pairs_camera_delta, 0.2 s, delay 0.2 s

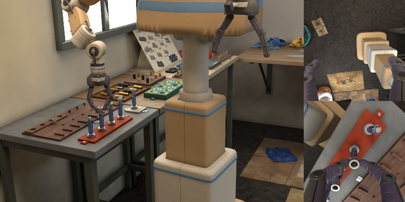R -209 26 1728, 3 96 29, -100 5 -8, 15, tips 0 -16 146, 0 15 147. L 239 -139 1160, 3 95 30, -84 -14 53, 126, tips 0 75 146, 0 -74 147. Base. Camera 641, -3 -95 -30

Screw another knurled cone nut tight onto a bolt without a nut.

R: position x=+0 y=+0 z=+0 rotation rx=+0.1 ry=+1.0 rz=+0.2 grip=+2 thumb thumb_x=+0 thumb_y=-2 thumb_z=+0 index index_x=+0 index_y=+2 index_z=+0 | L: position x=+0 y=+0 z=+0 rotation rx=+0.0 ry=+0.0 rz=+0.1 | base forward=+0 left=+0 turn_left=+0.0
